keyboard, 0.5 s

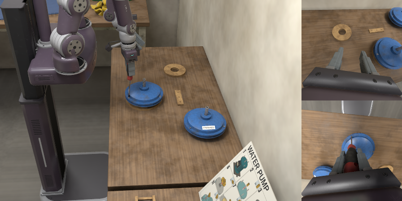R -75 882 1365, 6 100 -1, -33 3 94, 33. L -36 910 1656, 70 69 -19, -26 0 -97, 48. Base. Camera 1080, 1 61 79, 100 -2 0

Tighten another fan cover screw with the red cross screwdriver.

R> a10 w4 q63 x31
